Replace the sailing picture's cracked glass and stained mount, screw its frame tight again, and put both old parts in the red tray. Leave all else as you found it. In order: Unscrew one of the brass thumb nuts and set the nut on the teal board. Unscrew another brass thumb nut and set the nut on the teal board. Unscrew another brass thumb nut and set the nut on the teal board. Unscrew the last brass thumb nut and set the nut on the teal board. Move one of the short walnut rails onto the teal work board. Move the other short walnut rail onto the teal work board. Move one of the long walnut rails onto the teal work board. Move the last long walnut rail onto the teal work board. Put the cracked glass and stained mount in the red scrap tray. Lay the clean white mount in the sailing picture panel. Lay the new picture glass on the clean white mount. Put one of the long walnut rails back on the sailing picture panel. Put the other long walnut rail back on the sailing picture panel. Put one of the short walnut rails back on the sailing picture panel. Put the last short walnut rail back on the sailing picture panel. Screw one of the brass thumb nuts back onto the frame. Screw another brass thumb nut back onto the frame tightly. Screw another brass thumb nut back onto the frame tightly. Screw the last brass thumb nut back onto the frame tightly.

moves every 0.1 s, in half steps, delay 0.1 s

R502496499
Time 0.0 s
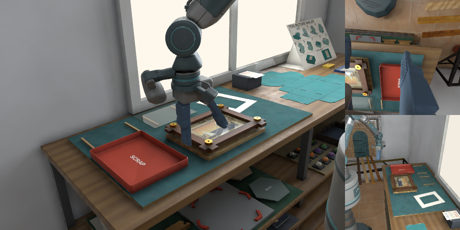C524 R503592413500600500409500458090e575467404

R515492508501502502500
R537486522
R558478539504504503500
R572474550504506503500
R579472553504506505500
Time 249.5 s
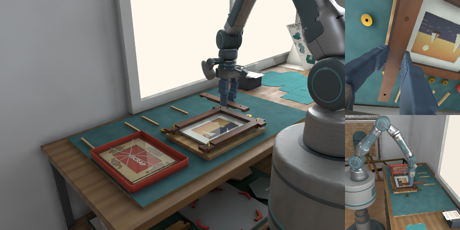C524 R541617524493600495421492440029e572479475

R426498396
R426498396
R424498396
R424500396
R425500398
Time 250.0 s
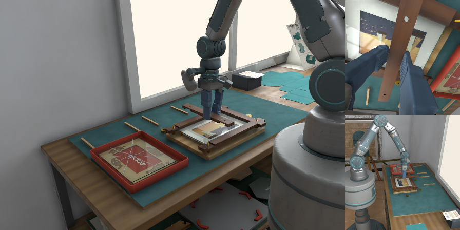C524 R523618499494600495421492440029e563475464

R428498404
R441498417
R457498438
R478498468
hold
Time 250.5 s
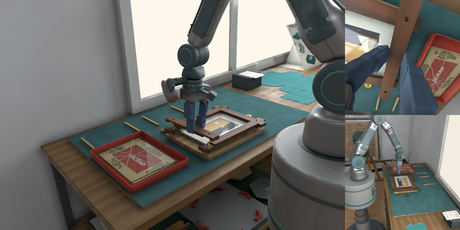C524 R508618477493600495421492440028e555474452

hold
R500498500
R500498500503500501500
R501508502505500502500
R502516504508500503500
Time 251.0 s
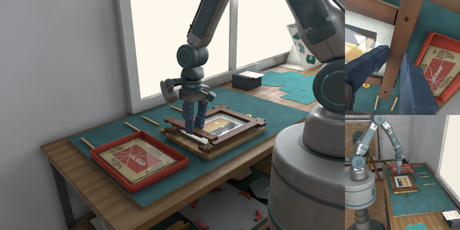C524 R507618478492600496421491440028e554475452

R502518504
R503512501503500501500
R504506500
R504500498
hold
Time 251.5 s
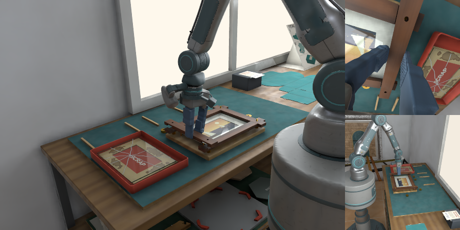C524 R507622478492600499421493440028e552476453

hold
hold
hold
R505498502
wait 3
R503502496
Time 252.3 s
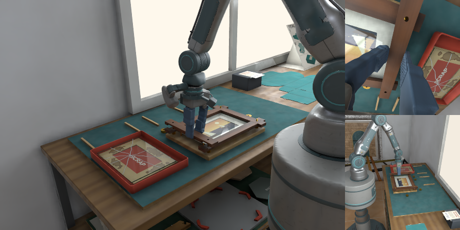C524 R508622478492600499421493440028e552476453

R503506496501502502500
R504510498
R504512498
R502516499
R502516499
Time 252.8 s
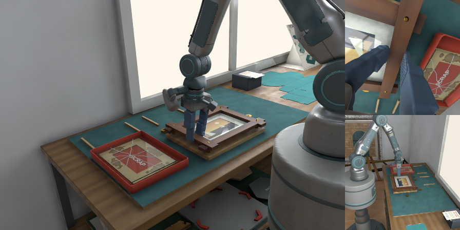C524 R508626478491600499420492440028e550477454

hold
R504502498
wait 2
R501498502
R501496502
R500496500
